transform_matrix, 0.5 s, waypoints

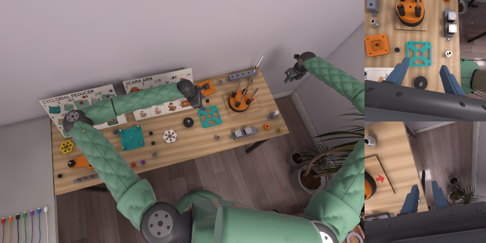R 936 -438 180, 1 0 -100, 33 -94 0, 28. L 685 104 273, 8 -50 -86, -99 -14 -1, 65. Base. Camera 170 178 1329, 35 3 -94, 8 -100 0
right matrix: 0.943 0.334 0.006 0.936 0.334 -0.943 -0.002 -0.438 0.005 0.004 -1.000 0.180; gripper: 0.028
left matrix: 0.119 -0.990 0.082 0.685 -0.853 -0.144 -0.501 0.104 0.508 -0.010 -0.861 0.273; gripper: 0.065
base: 0.000 0.000 0.000

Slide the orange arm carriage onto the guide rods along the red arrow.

right matrix: 0.943 0.334 0.006 0.936 0.334 -0.943 -0.002 -0.437 0.005 0.004 -1.000 0.181
left matrix: 0.197 -0.978 0.072 0.598 -0.919 -0.210 -0.335 0.282 0.343 -0.001 -0.939 0.233; gripper: 0.088
